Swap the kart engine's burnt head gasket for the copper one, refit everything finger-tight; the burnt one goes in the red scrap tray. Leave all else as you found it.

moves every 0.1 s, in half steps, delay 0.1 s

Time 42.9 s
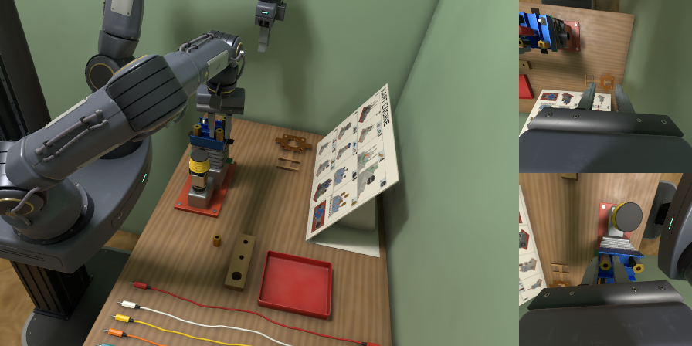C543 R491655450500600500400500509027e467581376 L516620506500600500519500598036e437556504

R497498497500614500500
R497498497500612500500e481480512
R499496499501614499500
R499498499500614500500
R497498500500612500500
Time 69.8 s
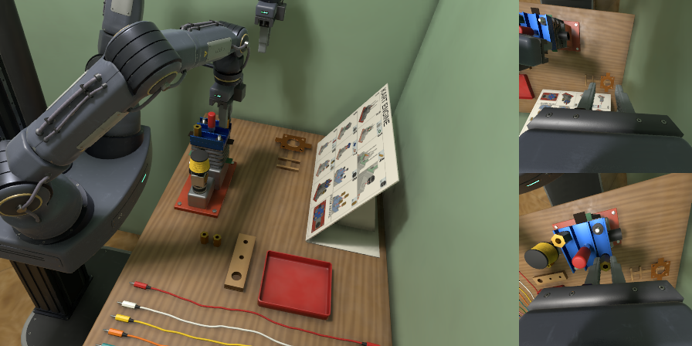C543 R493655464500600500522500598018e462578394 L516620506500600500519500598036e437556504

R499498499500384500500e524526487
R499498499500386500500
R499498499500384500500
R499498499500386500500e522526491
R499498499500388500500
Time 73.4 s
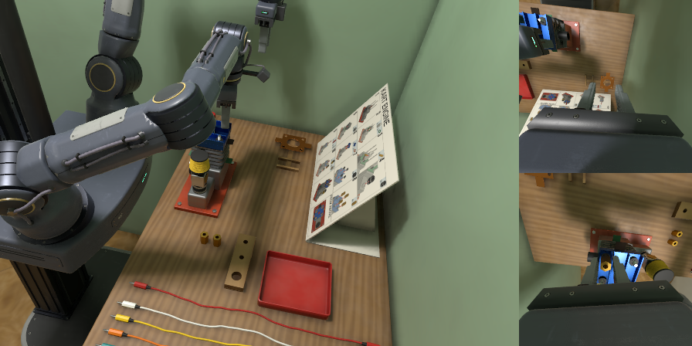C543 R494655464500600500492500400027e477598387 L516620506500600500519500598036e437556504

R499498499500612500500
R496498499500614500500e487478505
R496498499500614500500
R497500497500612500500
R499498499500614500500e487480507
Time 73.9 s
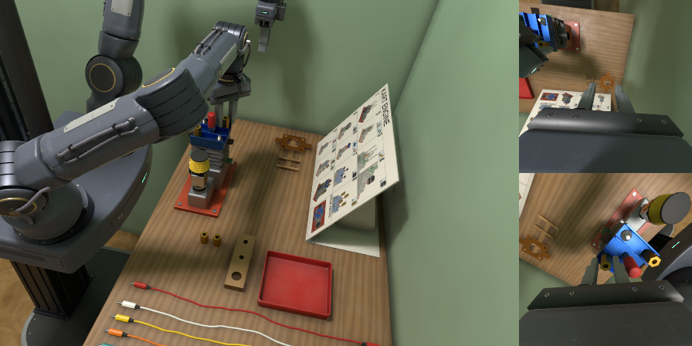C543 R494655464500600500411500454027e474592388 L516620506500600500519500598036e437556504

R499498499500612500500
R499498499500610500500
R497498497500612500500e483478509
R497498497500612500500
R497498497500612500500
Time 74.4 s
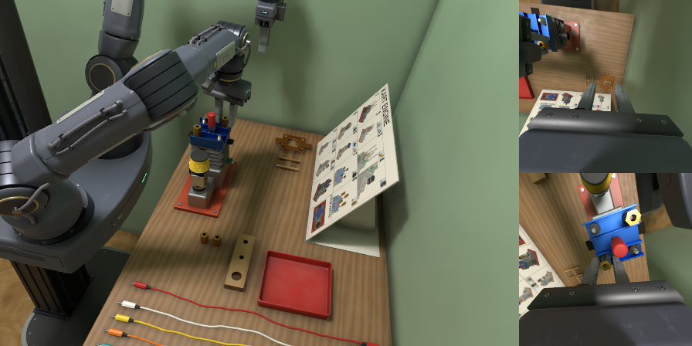C543 R494655464500600500414500551027e469586390 L516620506500600500519500598036e437556504

R497498500500610500500e485480510
R497498500500614500500
R499498499500610500500
R497498497500614500500e479482513
R497498497500612500500
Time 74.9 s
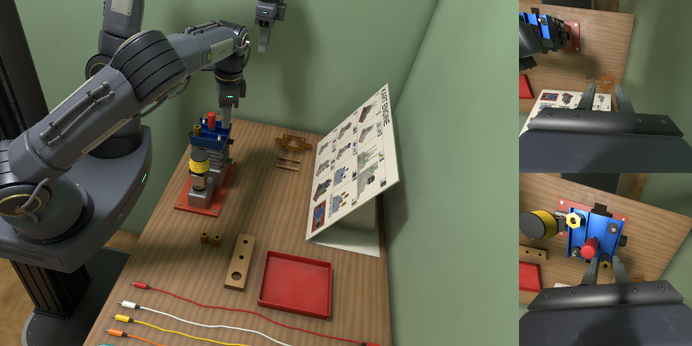C543 R494655464500600500496500600027e464580393 L516620506500600500519500598036e437556504

R497498497500612500500
R499498499501612499500e481482515
R499498499501610499500
R497500497500606500500
R497500497500570500500
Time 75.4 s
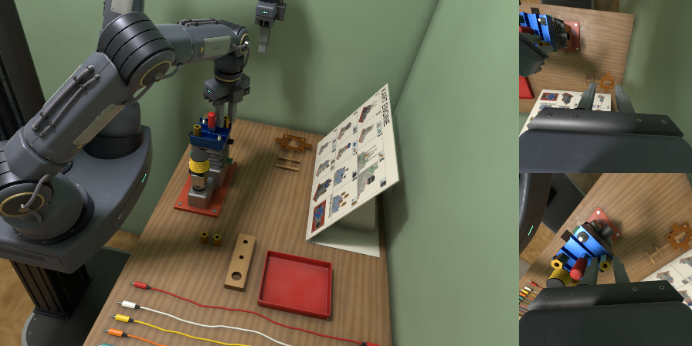C543 R494655464500600500582500558027e459575396 L516620506500600500519500598036e437556504

R497498500
hold
hold
R497498497500500500474
hold
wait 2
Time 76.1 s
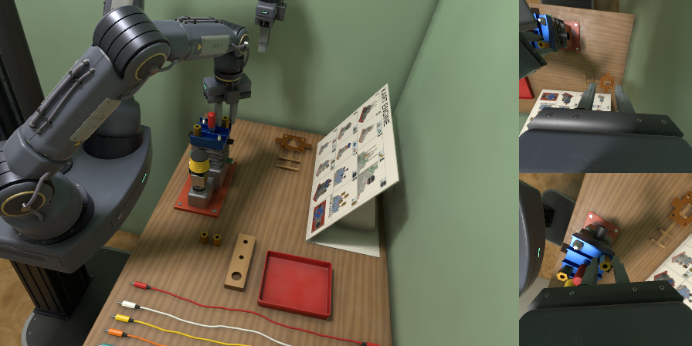C543 R494655464500600500592500539027e457574398 L516620506500600500519500598036e437556504

hold
hold
R499498499500492500500
R499498499500454500500
R499498499500412500500e522516485
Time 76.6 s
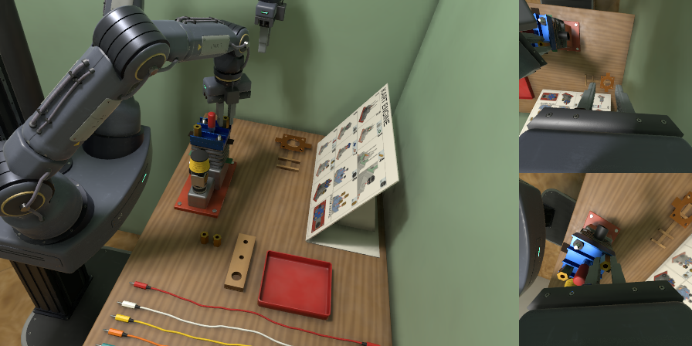C543 R493655464500600500591500540018e457574398 L516620506500600500519500598036e437556504

R499498499500392500500
R499498499500386500500
R499498499500386500500e524522484
R499496499500384500500
R499496499500384500500
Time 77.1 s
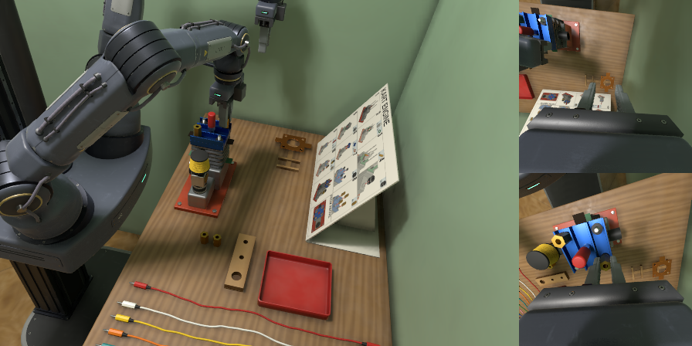C543 R493655464500600500525500597018e462578394 L516620506500600500519500598036e437556504

R499496499500386500500e524524487
R499496499500386500500
R499496499500386500500
R499496499500384500500
R499496499500386500500e521526489
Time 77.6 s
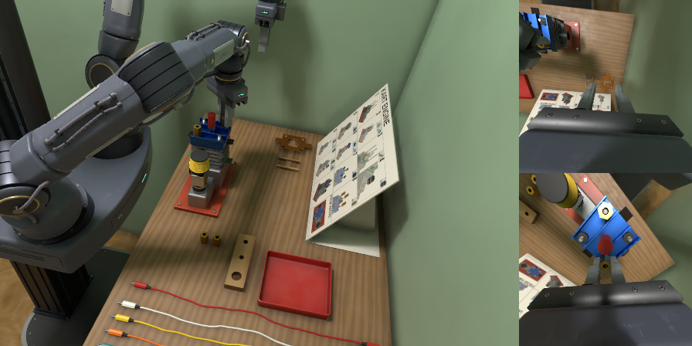C543 R493655464500600500429500570018e468584391 L516620506500600500519500598036e437556504

R499494499500384500500
R499494499500386500500
R499494499500384500500e517526494
R499494499500386500500
R499494499500384500500
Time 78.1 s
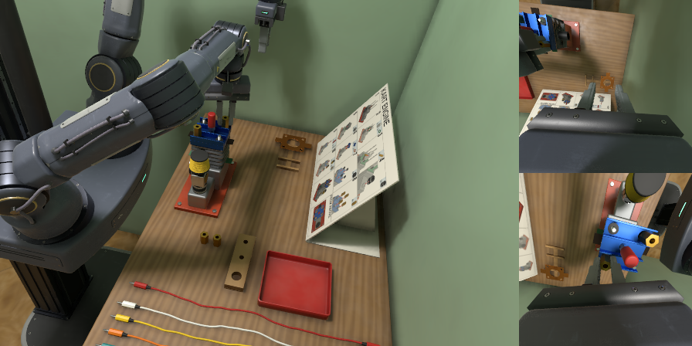C543 R493655464500600500403500477018e472590388 L516620506500600500519500598036e437556504

R499494499500386500500e514524497
R499492499500384500500
R499492499500386500500
R499492499500386500500e513524498
R499492499500386500500e513526501
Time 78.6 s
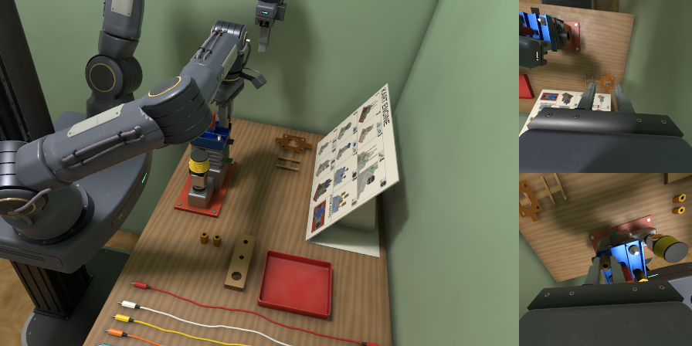C543 R493655464500600500470500405018e476596387 L516620506500600500519500598036e437556504

R499492499500384500500e510522501
R499492499500386500500e509518503
R499490499500384500500e509518503
R499490499500392500500e509518503
R499490499500430500500
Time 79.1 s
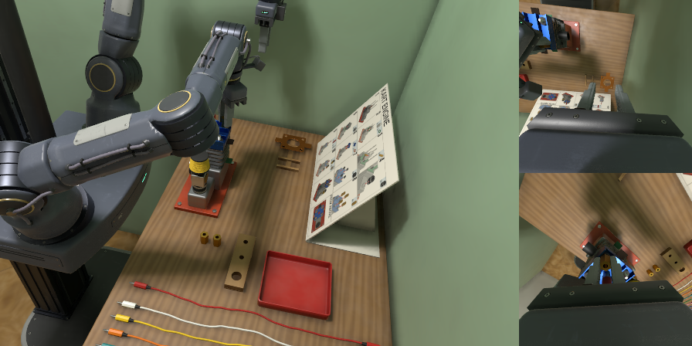C543 R493655464500600500566500425018e479602387 L516620506500600500519500598036e437556504

hold
hold
hold
R499490499500500500515
R499490499500500500509
hold
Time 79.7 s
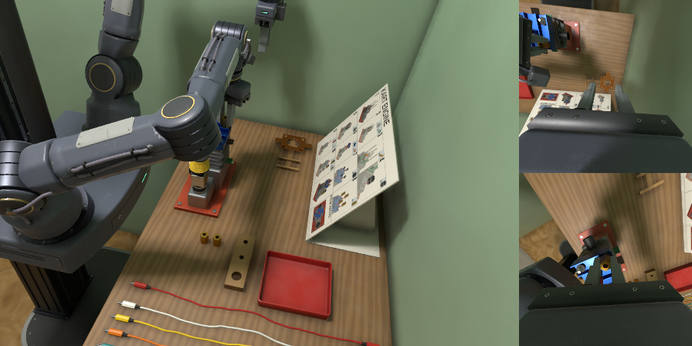C543 R493655464500600500586500449018e480603387 L516620506500600500519500598036e437556504

hold
hold
hold
R497502500500524500500
R497500500500568500500
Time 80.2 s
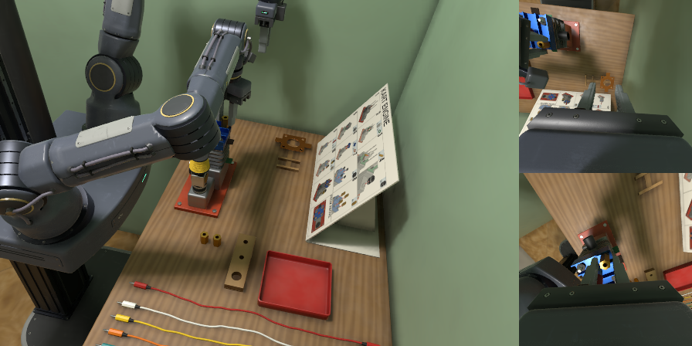C543 R494654464500600500586500448027e479603387 L516620506500600500519500598036e437556504

R497498497500600500500e493484502
R497498497500612500500
R496500499500612500500
R497498500500612500500e492482503
R499498499500610500500
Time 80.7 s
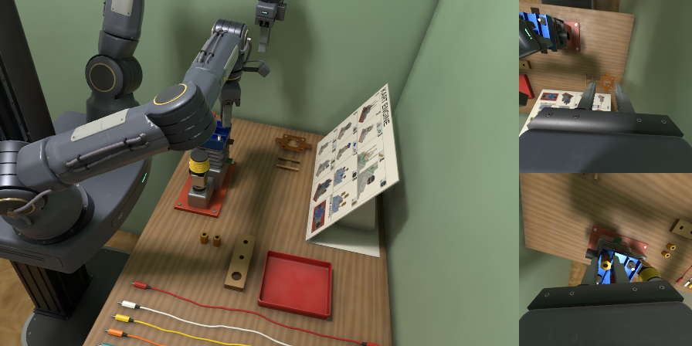C543 R493654464500600500512500401027e477598387 L516620506500600500519500598036e437556504

R499500499500612500500
R497500497499612499500e489480503
R497498497500612500500
R497498497500612500500
R499498499501612499500e486478506
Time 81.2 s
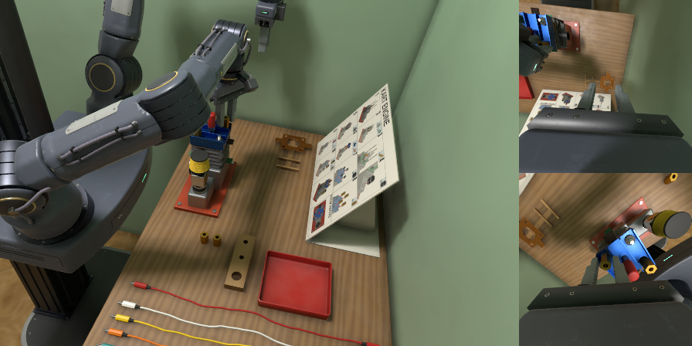C543 R494654464500600500423500436027e475593388 L516620506500600500519500598036e437556504

R497500500500612500500
R499500499500614500500
R497498497500612500500e485478508
R497498497500614500500
R497500497500612500500
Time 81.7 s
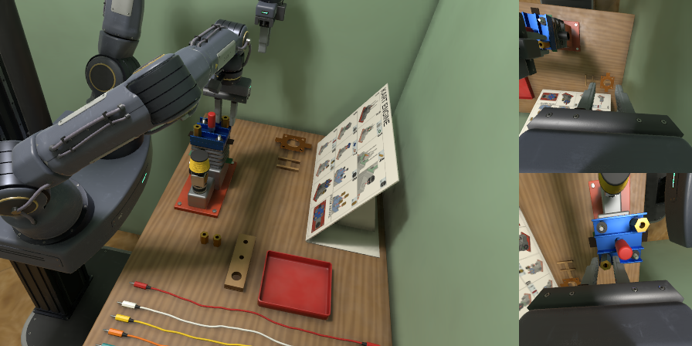C543 R493654464500600500405500531027e470587389 L516620506500600500519500598036e437556504

R499498499500612500500e485480510
R497498500500610500500
R499498499500612500500
R497498497501612499500e482480510
R497498497501612499500
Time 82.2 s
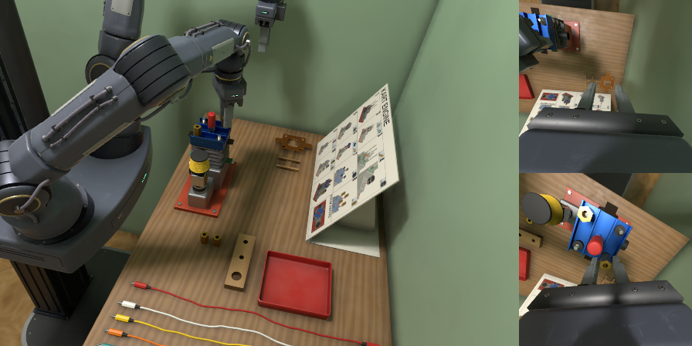C543 R494655464500600500476500597027e466581392 L516620506500600500519500598036e437556504

R497500497500612500500
R497500500500612500500
R497500500500612500500e482486516
R499498499500614500500
R498498496500590500500
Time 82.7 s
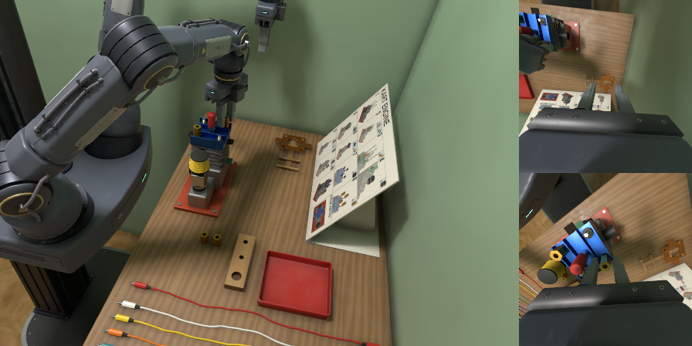C543 R494655464500600500569500573027e460576396 L516620506500600500519500598036e437556504

R497498497501546499500
hold
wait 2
R499498499500500500474
hold
hold
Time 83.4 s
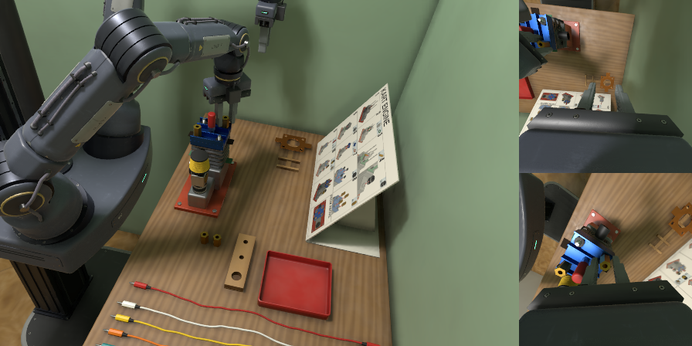C543 R494655464500600500588500548027e458574397 L516620506500600500519500598036e437556504

hold
hold
hold
R499498499500476500500
R499498499500432500500
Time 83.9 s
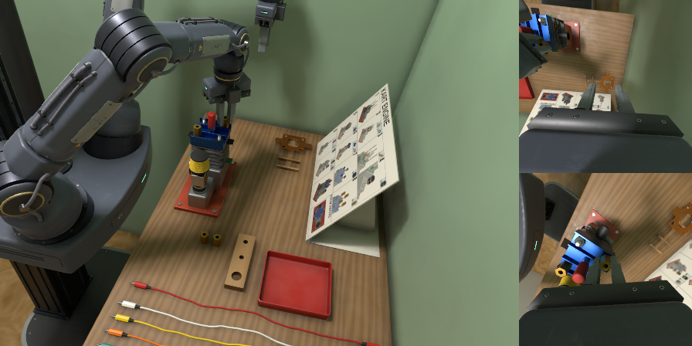C543 R493655464500600500587500549018e458574397 L516620506500600500519500598036e437556504

R499498499500400500500e525520485
R499498499500388500500
R499498499500386500500
R499498499500388500500
R499496499500388500500e524524487
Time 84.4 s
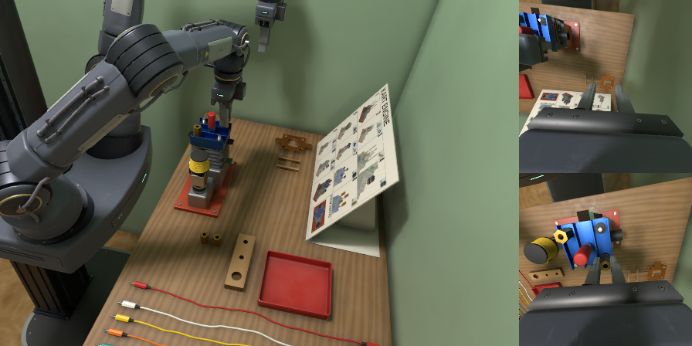C543 R493655464500600500515500599018e462578394 L516620506500600500519500598036e437556504

R499496499500388500500
R499496499500388500500
R499496499500388500500e521524489
R499496499500386500500
R499496499500388500500
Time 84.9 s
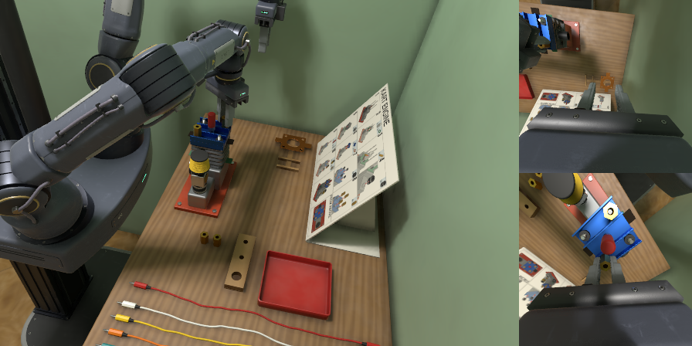C543 R493655464500600500424500566018e468584390 L516620506500600500519500598036e437556504

R499496499500386500500e518524492
R499494499500390500500
R499494499500390500500
R499494499500388500500e517526494
R499494499500386500500
